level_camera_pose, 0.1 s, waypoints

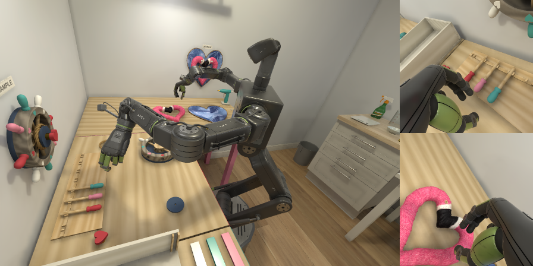R -76 461 1210, 0 100 0, -77 0 63, 28, tips 15 26 124, 23 69 125, 7 69 125, -10 41 66, -21 39 60. L -268 494 511, -17 98 2, 10 0 100, 28, tips 15 -25 124, 23 -69 125, 6 -68 125, -10 -40 66, -21 -39 60. Base. Camera 609, 8 52 85, 99 -15 0
R481615552500600500423500563028t500500500i500500500m500500500r500500500l500500500 L433624378483598502510500600028t500500500i500500500m500500500r500500500l500500500 B500500500

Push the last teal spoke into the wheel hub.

R481615553500600500423500564029t499499501m500501499l500501498 L427631374483599497481500598029r500499499
